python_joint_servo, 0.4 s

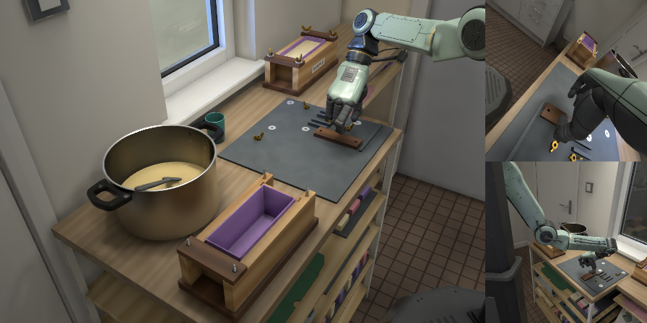R joints 77 22 59 33 -99 -117, 280 -406 62, 0 1 -100, 76 65 1, 29, tips 22 23 128, 22 90 130, 8 52 89, -14 48 80. Torso joints 802. Base. Camera 757 498 703, -17 -78 -60, -97 24 -4
arm.servo_j([1.339, 0.379, 1.031, 0.575, -1.720, -2.050])
arm.gripper.move(0.029)
arm.move_thumb(0.022, 0.023, 0.128)
arm.move_index(0.022, 0.090, 0.130)
arm.move_middle(0.008, 0.052, 0.089)
arm.move_ring(-0.014, 0.048, 0.080)
torso.move(0.802)
base.move(0.000, 0.000, 0.000)

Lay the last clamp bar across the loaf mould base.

arm.servo_j([1.347, 0.402, 0.946, 0.564, -1.668, -2.093])
arm.move_index(0.022, 0.089, 0.130)
arm.move_middle(0.008, 0.053, 0.089)
arm.move_ring(-0.014, 0.048, 0.079)
